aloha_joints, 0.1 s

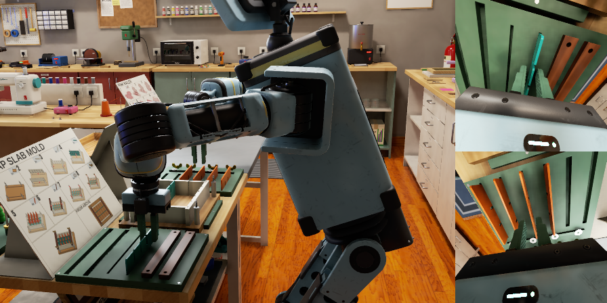R joints 101 64 -92 123 -100 83 -31, 400 -294 78, 0 0 -100, 100 0 0, 20. L joints 115 49 -117 120 -102 67 -17, 402 225 26, 0 1 -100, -100 0 0, 20. Torso joints 444. Base. Camera -27 1306 555, 19 -95 -26, -98 -19 -2
[2.006, 0.849, -2.049, 2.092, -1.776, 1.178, -0.291, 0.18, 1.770, 1.125, -1.600, 2.147, -1.752, 1.450, -0.537, 0.18, 0.444, 0.000, 0.000, 0.000]

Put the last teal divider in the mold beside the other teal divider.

[2.006, 0.849, -2.049, 2.091, -1.775, 1.179, -0.292, 0.00, 1.770, 1.125, -1.600, 2.147, -1.752, 1.450, -0.537, 0.18, 0.444, 0.000, 0.000, 0.000]
